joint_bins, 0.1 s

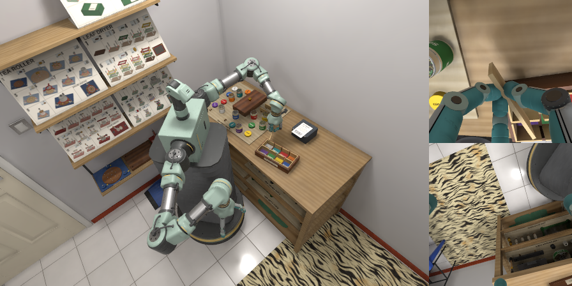R joints 92 85 -69 131 -125 136 87, 298 -399 259, 0 0 -100, 0 100 0, 142, tips 0 -82 147, 71 41 147, -71 41 147. L joints 103 48 -120 105 -109 87 16, 459 283 101, -9 4 -100, 97 -21 -10, 1, tips 0 12 146, 5 -4 146, -6 -4 145. Torso joints 351. Base. Camera 486 -814 1306, -24 60 -76, 97 21 -14

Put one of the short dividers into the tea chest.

128 128 128 128 128 128 128 255 128 128 128 128 128 128 128 128 128 127 118 130 126 130 129 120 4 128 128 128 128 128 128 128 128 128 128 128 128 128
